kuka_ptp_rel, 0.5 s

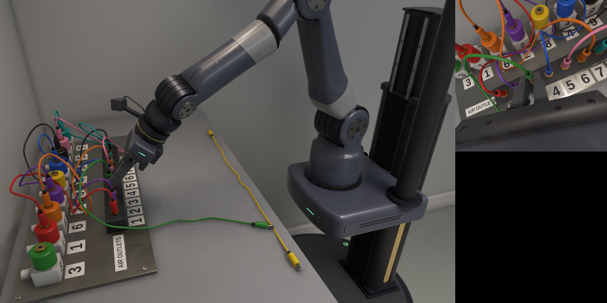R joints -10 33 84 -28 28 40, 653 59 82, 63 -11 -77, -17 -99 0, 11. Torso joints 354. Base. Camera 625 751 498, -27 -84 -48, -95 31 0

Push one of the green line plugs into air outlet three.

PTP_REL {A1 0.19, A2 1.35, A3 1.32, A4 -1.74, A5 -2.67, A6 2.28}
GRIP(0.0)
